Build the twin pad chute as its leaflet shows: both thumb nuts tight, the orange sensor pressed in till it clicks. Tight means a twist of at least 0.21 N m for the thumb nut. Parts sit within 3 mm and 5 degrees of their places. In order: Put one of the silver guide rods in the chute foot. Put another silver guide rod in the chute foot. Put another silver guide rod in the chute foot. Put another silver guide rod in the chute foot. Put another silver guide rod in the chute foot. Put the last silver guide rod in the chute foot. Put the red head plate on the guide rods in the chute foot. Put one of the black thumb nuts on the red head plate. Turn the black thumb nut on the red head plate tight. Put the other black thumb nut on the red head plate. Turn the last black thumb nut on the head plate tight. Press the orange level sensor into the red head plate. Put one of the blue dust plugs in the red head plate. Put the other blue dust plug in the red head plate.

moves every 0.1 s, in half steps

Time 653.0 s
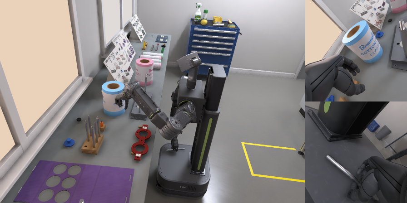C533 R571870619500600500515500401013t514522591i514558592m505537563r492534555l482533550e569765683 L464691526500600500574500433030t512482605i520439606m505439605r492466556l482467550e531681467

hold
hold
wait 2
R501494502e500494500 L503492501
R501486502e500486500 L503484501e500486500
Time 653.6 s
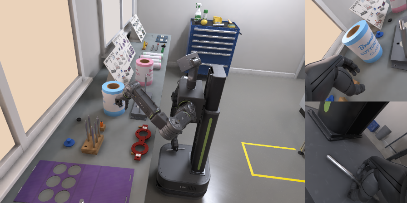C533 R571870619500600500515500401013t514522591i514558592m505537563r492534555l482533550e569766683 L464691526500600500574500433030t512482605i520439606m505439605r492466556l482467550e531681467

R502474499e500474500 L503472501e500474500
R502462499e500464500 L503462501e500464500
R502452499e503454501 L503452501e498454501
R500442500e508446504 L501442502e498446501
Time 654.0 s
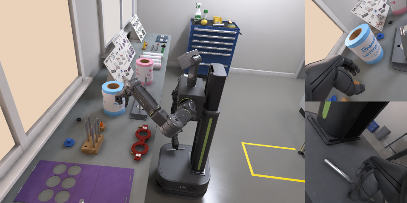C533 R571864619500600500515500401013t514522591i514558592m505537563r492534555l482533550e569760683 L464685526500600500574500433030t512482605i520439606m505439605r492466556l482467550e531675467

R500436500e512442507 L501436502e497442502
R500436500e509442506 L503436501e497442502
R502442499e502444503 L503442501e498444501
R502446499e500448500 L502446499e500446500
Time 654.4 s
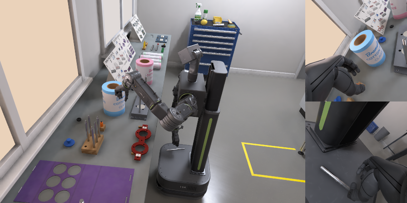C533 R571854619500600500515500401013t514522591i514558592m505537563r492534555l482533550e570750684 L464675526500600500574500433030t512482605i520439606m505439605r492466556l482467550e531665468

R500448500e500448500 L500446500e500448500
R500446500e501448502 L501444502e498448501
R500448500e500448500 L503446501e498448501
R500450500e497448499 L503448501e500448500
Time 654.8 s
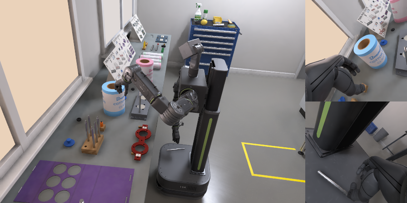C533 R571845619500600500515500401013t514522591i514558592m505537563r492534555l482533550e571741685 L464665526500600500574500433030t512482605i520439606m505439605r492466556l482467550e531656468

R503448501e500448500 L503448501e500448500
R502448499e500448500 L503448501e500448500
R502450499e499448498 L503448501e500450500
R500448500e499448498 L503446501e500448500
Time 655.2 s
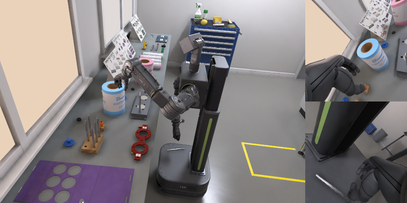C533 R571836619500600500515500401013t514522591i514558592m505537563r492534555l482533550e571732684 L464657526500600500574500433030t512482605i520439606m505439605r492466556l482467550e531648468

R500446500e500446500 L501446502e498446501
R500446500e497446499 L501446502e500446500
R501448502e497446499 L503446501e500446500
R501444502e501446502 L503444501e500446500
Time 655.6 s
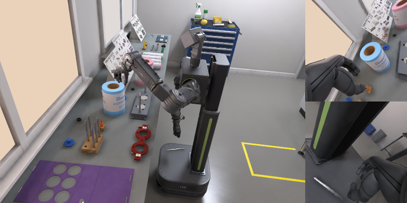C533 R571827619500600500515500401013t514522591i514558592m505537563r492534555l482533550e570723684 L464648526500600500574500433030t512482605i520439606m505439605r492466556l482467550e531638468

R502444499e501446502 L503444501e500446500
R502448499e500448500 L503446501e500448500
R500450500e499450498 L503448501e500450500
R501450502e499450498 L503450501e500450500
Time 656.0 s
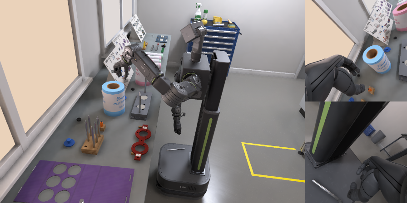C533 R571818619500600500515500401013t514522591i514558592m505537563r492534555l482533550e570714684 L464638526500600500574500433030t512482605i520439606m505439605r492466556l482467550e531629468

R500448500e499448498 L503448501e500448500
R503448501e499448498 L503446501e500448500
R502450499e496448498 L503448501e500448500
R502456499e488452493 L501456502e502452499
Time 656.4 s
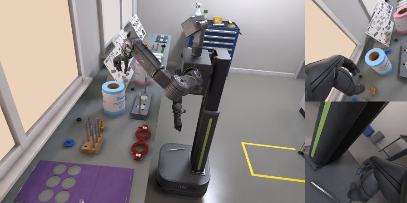C533 R571809619500600500515500401013t514522591i514558592m505537563r492534555l482533550e570705684 L464630526500600500574500433030t512482605i520439606m505439605r492466556l482467550e531620468

R500466500e487460492 L501466502e501460497
R501478502e491474494 L503478501e502474499
Re496486498 L503488501
hold
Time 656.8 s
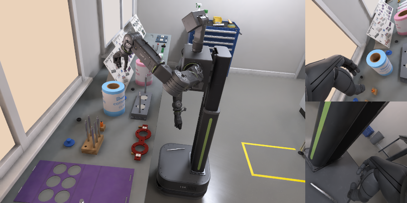C533 R571804619500600500515500401013t514522591i514558592m505537563r492534555l482533550e569700683 L464625526500600500574500433030t512482605i520439606m505439605r492466556l482467550e531615467

hold
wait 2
Lt500502500i500498500m500501499
Lt500509501i498490501m499511493
Lt500519501i496480501m499519480
